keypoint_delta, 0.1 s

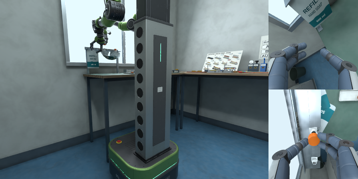R -330 -295 1552, 0 100 0, 64 0 -76, 18, tips 0 -18 144, 12 18 146, -12 17 146. L -363 -182 1283, -56 66 49, 80 59 11, 32, tips 0 25 146, 12 -24 147, -12 -24 147. Base. Camera 864, 0 15 99, 100 1 0

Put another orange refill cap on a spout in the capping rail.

R499510500509500488490500511t500507498i500494498m500495498 L500500500496498500503503501i500500499m500500500 B500500500
